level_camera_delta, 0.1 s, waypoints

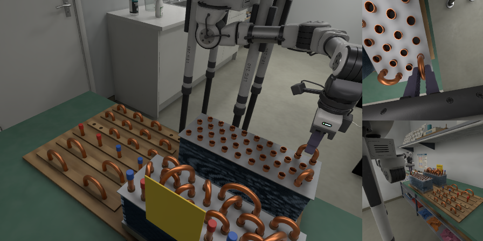R 360 385 438, 0 100 0, 55 0 84, 12. Base. Camera 596, 4 59 80, 100 -7 0

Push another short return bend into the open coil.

R500512500500499500488 B500500500
